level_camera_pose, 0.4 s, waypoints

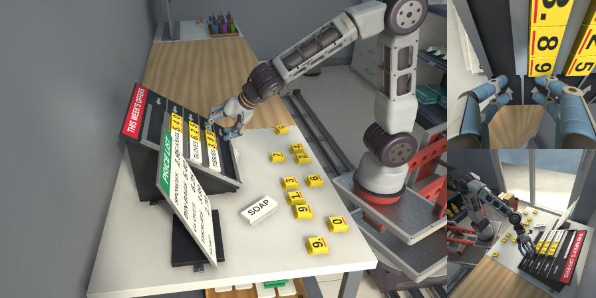R -37 543 947, -57 77 29, -81 -58 -8, 44, tips 18 -30 146, 18 30 147, -18 29 146, -18 -29 146. Base. Camera 629, -2 55 84, 100 4 0
R491636487443577529419442492044t500500500i500500500m500500500r500500500 B500500500

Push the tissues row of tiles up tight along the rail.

R493633486443577528419443492068t500489500i500514499m500511500r500489500
